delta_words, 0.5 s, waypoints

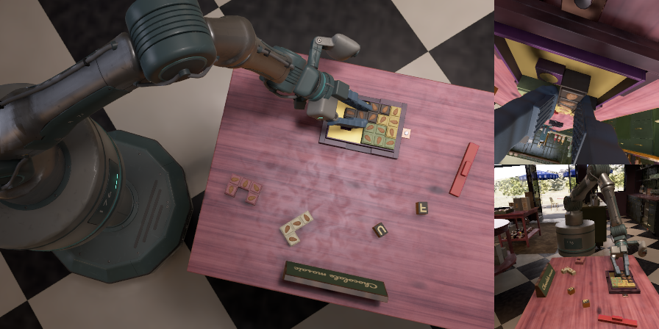R 253 1234 333, 76 63 -16, 20 1 98, 22. Base. Camera 1272, -1 99 17, 100 1 0

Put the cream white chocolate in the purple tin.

R up 4 away 2 tipaway 0 open 15 B500500500
